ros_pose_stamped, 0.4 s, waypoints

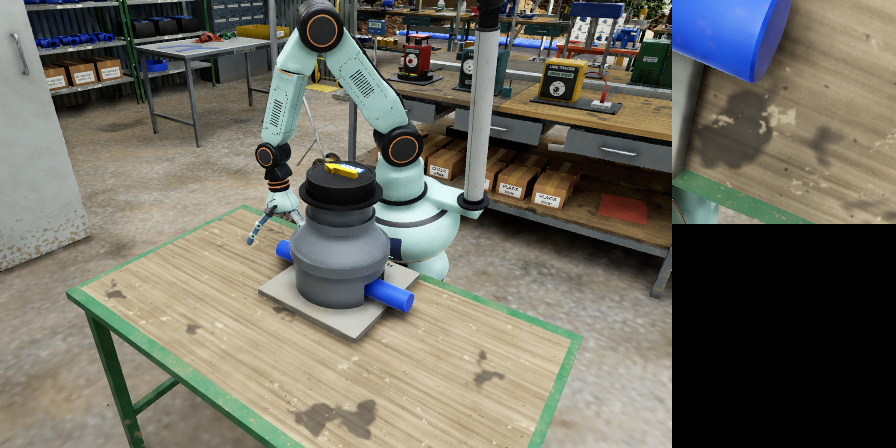R 220 -193 40, 3 18 -98, -15 -97 -19, 142, tips 0 -109 127, 95 54 129, -95 55 129. Base. Camera 1051 607 732, -70 -52 -49, -61 80 1
pose: {position: {x: 0.2196, y: -0.1925, z: 0.0403}, orientation: {x: -0.993, y: 0.074, z: -0.008, w: 0.093}}
gripper: {position: 0.1421}
thumb: {thumb_x: 0.0000, thumb_y: -0.1093, thumb_z: 0.1272}
index: {index_x: 0.0945, index_y: 0.0544, index_z: 0.1294}
middle: {middle_x: -0.0945, middle_y: 0.0546, middle_z: 0.1293}
base: {forward: 0.0000, left: 0.0000, turn_left: 0.000}

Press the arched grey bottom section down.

pose: {position: {x: 0.2220, y: -0.1748, z: 0.0258}, orientation: {x: -0.993, y: 0.073, z: -0.009, w: 0.092}}
index: {index_x: 0.0958, index_y: 0.0553, index_z: 0.1289}
middle: {middle_x: -0.0956, middle_y: 0.0556, middle_z: 0.1285}
base: {forward: -0.0001, left: 0.0000, turn_left: 0.000}
